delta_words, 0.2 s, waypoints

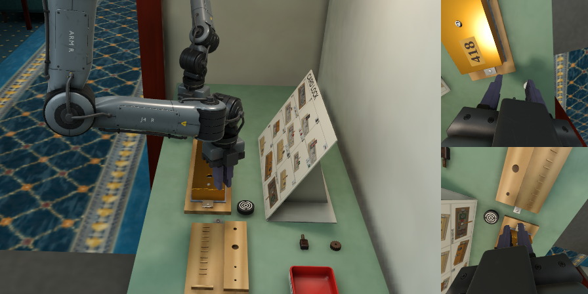R 21 717 943, 0 100 0, -88 0 -48, 15. L -71 764 1346, 0 100 0, -90 0 44, 48. Base. Camera 849, 1 54 84, 100 -2 0

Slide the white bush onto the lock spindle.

R away 1 tipaway 0 L left 14 down 15 away 26 ccw 16 B500500500
